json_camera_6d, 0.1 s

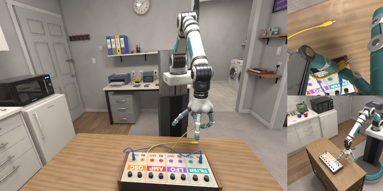R 263 148 638, 8 96 28, 17 26 -95, 72, tips 0 -8 130, 95 -31 143, 6 12 133, -65 89 133, -112 -36 129. Base. Camera 505, -7 -94 -33
{"arm": {"position": [0.263, 0.148, 0.638], "rotation": [0.983, -0.119, 0.141, 0.168, 0.264, -0.950], "gripper": 0.072, "thumb": [0.000, -0.008, 0.130], "index": [0.095, -0.031, 0.143], "middle": [0.006, 0.012, 0.133], "ring": [-0.065, 0.089, 0.133], "little": [-0.112, -0.036, 0.129]}, "base": [0.000, 0.000, 0.000]}

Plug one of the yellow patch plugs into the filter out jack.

{"arm": {"position": [0.225, 0.155, 0.623], "rotation": [0.901, -0.164, 0.402, 0.428, 0.176, -0.887], "gripper": 0.057, "thumb": [0.000, 0.002, 0.121], "index": [0.100, -0.032, 0.140], "middle": [0.000, -0.003, 0.121], "ring": [-0.065, 0.090, 0.133], "little": [-0.111, -0.036, 0.130]}, "base": [0.000, 0.000, 0.000]}
